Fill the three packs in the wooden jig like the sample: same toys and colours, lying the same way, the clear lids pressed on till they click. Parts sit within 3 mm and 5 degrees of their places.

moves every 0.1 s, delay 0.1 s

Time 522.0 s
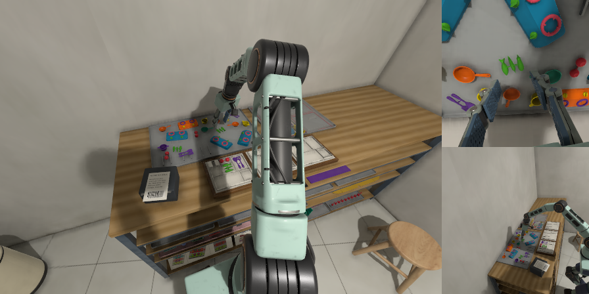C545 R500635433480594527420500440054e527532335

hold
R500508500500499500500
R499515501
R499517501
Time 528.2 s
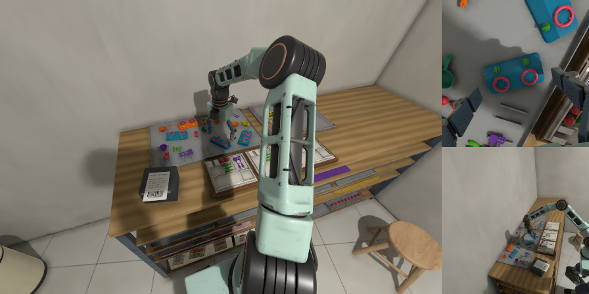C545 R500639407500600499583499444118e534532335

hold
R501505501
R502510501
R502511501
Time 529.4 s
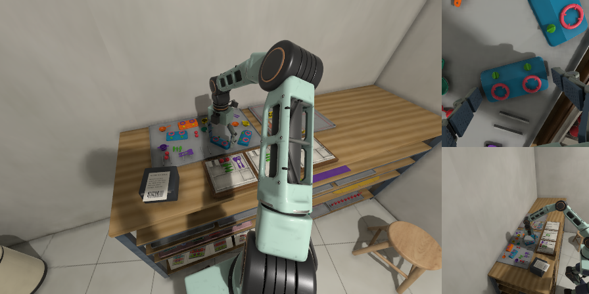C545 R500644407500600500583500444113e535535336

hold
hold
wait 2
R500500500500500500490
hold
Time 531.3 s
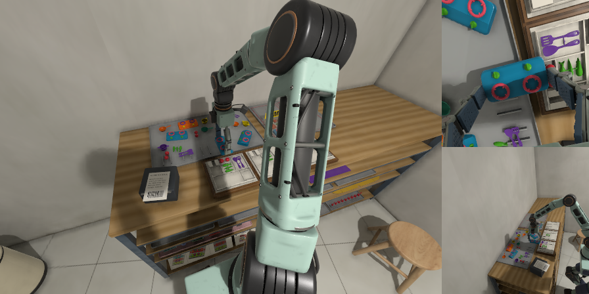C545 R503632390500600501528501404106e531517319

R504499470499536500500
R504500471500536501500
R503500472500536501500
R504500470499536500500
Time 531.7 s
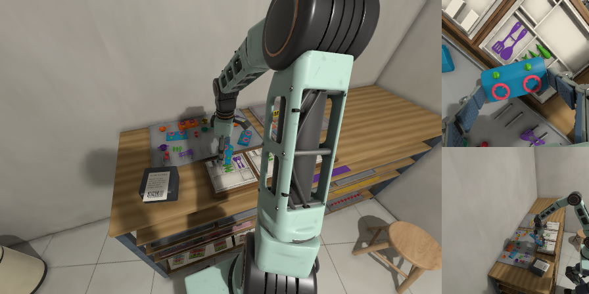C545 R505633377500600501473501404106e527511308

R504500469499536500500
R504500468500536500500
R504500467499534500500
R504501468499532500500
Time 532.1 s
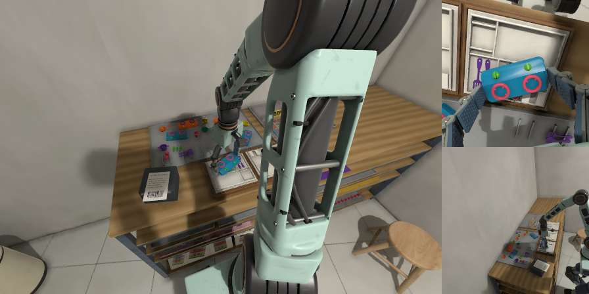C545 R506633363500600501425501433106e524506297

R504503475499525501500
R502504484500515500500
R501503492499508500500
R500501497
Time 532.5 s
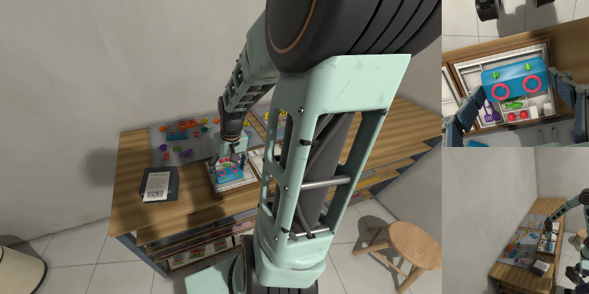C545 R508634352500600501406500466106e523503289

hold
hold
R500506500500499500500
R500512500
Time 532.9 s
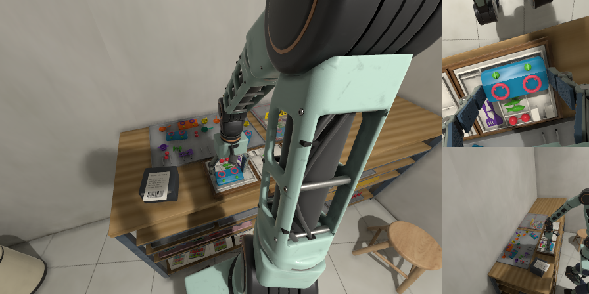C545 R508634351500600500405500468106e523504290

R500512500
R500509500
R500505500
R500503500500500500510
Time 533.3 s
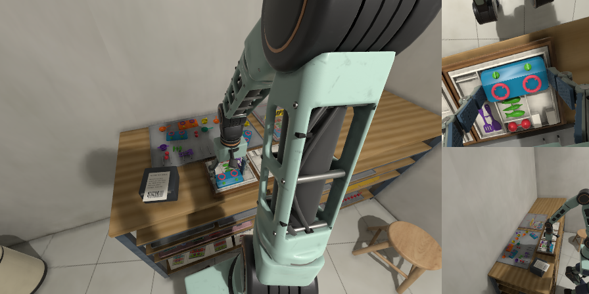C545 R508639351500600500406500467106e523505293

R500502500500500500505
hold
hold
hold
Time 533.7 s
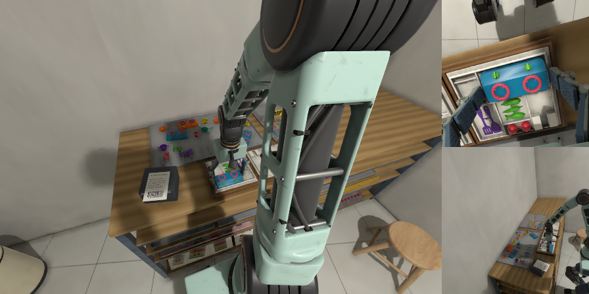C545 R508640351500600500406500467111e523505294

hold
R500490500
R499480501500500500460
R490471505499501500460
R478470512497502499460
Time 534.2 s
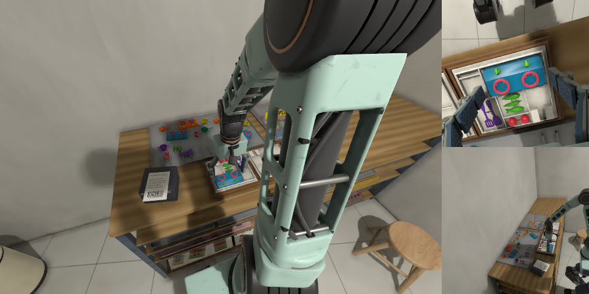C545 R507634352500600500405500467104e523504290

R462478521496503499460
R448489529495504499460
R442498532494505499460
R440500532494505499500e481524551
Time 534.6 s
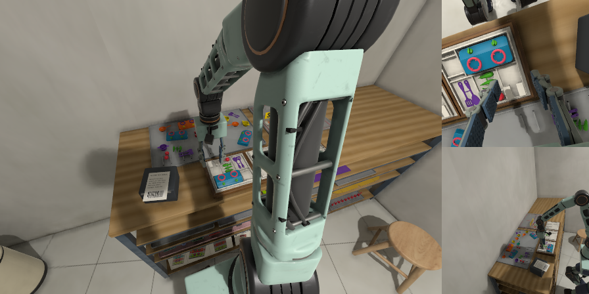C545 R486625363501600492404499474042e517508302

R442501531494505499500
R441501532495505500500
R442501531495505499500
R442502531495505499500
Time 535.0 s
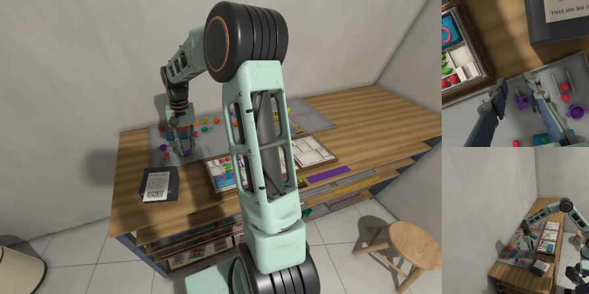C545 R463625375502599484402499480030e509518318

R445509530496504499500
R451516526497503500500
R468521517498502500500
R486522508499502500500
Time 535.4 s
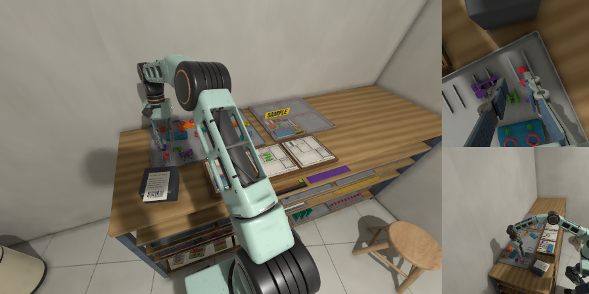C545 R440631387504597476401501486030e490545336

R496513503
R499504501
hold
hold
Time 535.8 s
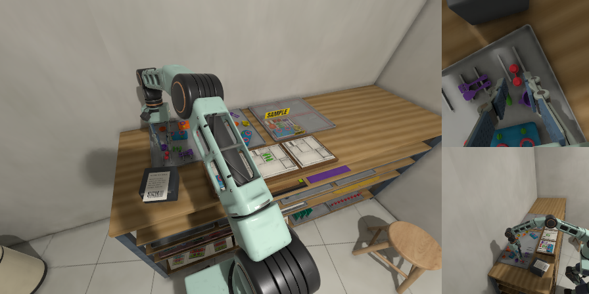C545 R438635388503597476401500487030e488547337

R500509500
R500517500
R500518500
R500512500
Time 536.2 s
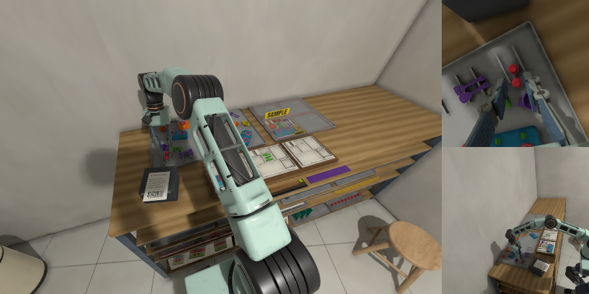C545 R439640388503597476401500487030e488549338

R500508500
R500505500
hold
hold
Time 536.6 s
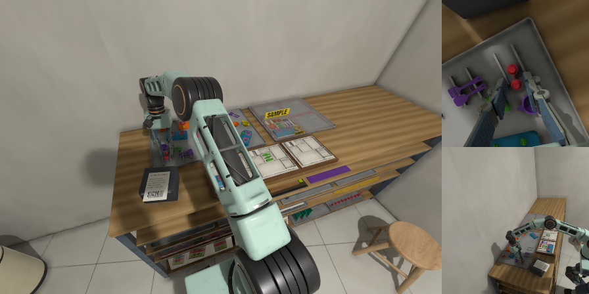C545 R439643388503597476401500487030e488550338

R500500500500500500484
hold
hold
hold
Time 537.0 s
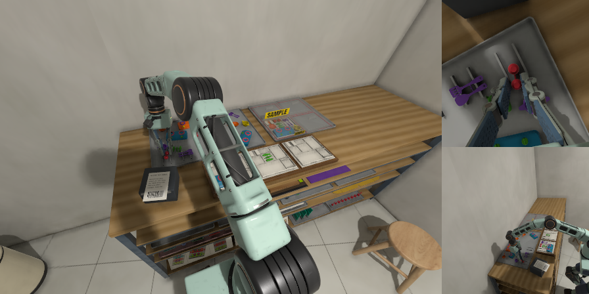C545 R438642388503597476401500487018e488550338

hold
hold
R500489500500500500495
R502477500500501500500
R516473500501505500500
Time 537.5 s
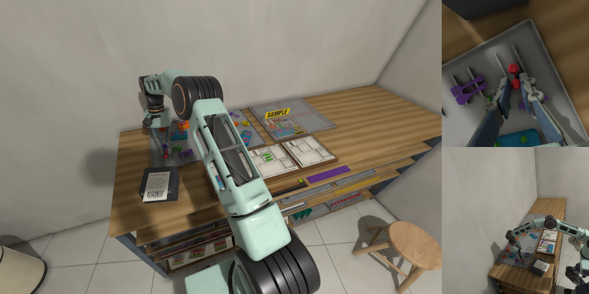C545 R439637388503597476401500488018e489547337

R533478501501510500500
R550485502502515500500
R561494501502519500500
R566499501501522499500
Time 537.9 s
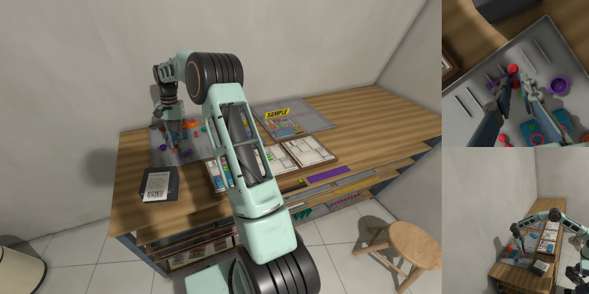C545 R455631389499598479400500505018e498537334

R567499502501523499500
R566499502501524500500e535479487
R565500501501524500500
R567500501501525500500
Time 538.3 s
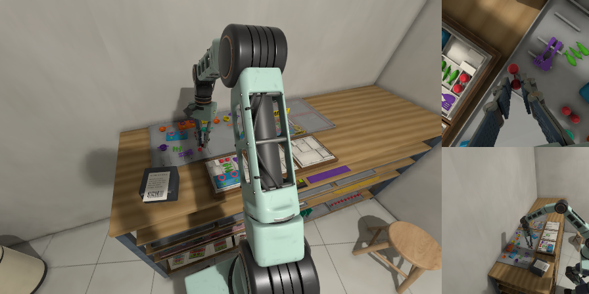C545 R484631389492598482408500540018e514525327

R566500501500525500500
R565500501499525500500
R565500502499524501500
R565500501499523501500
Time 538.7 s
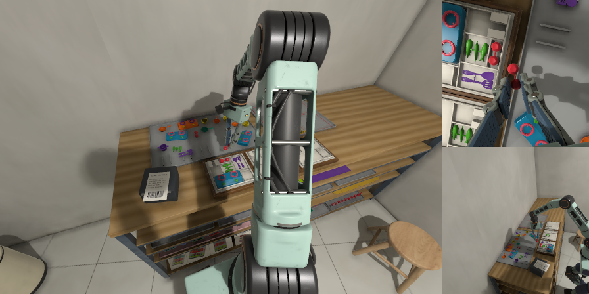C545 R514631390485598487431499572018e526520323

R566500501499522501500
R564501501499520501500
R560501501498518501500
R545503501498513501500
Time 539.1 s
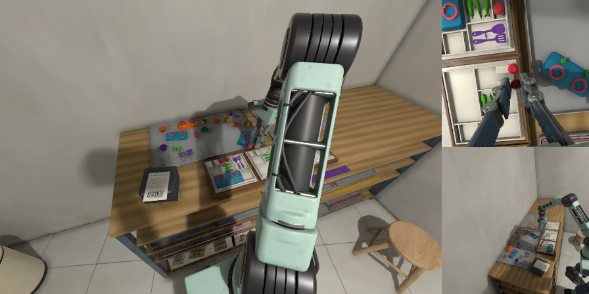C545 R542631391479597491457499590018e536521322

R529504501499508500500
R513503500500503499500
hold
R500500500
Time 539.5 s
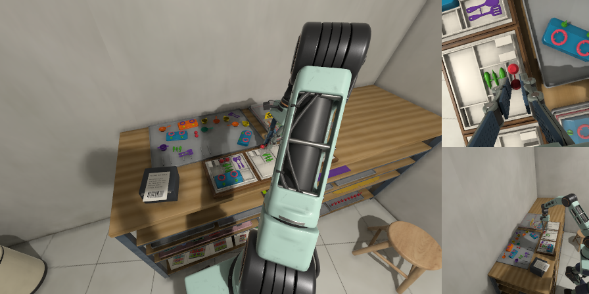C545 R553633391477597492467500594018e542524324

R500500500500500500500
R500501500500500499500
R498505500502496494500
R495509499504493488500
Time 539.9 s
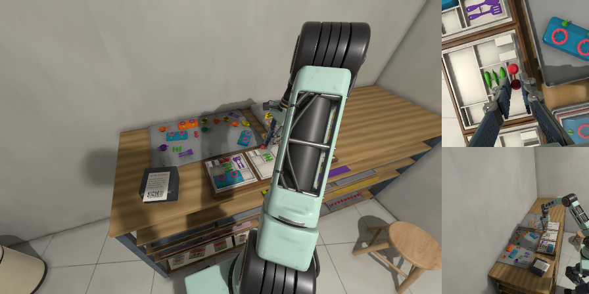C545 R553634391481598493465500594018e541523324

R496509499503495490500
R499508499
R501506500
R500504500500500501510
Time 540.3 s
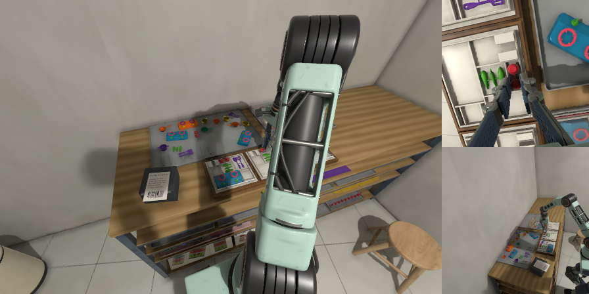C545 R552637391490599494461501592018e537522323

R499501500500500500505
hold
hold
hold
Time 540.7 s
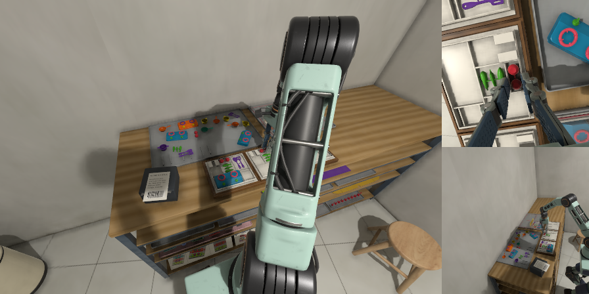C545 R552638391490599494461501592023e537522323

hold
R500492500
R498485502500502500540
R490486513501509500540
R480493525501517500540
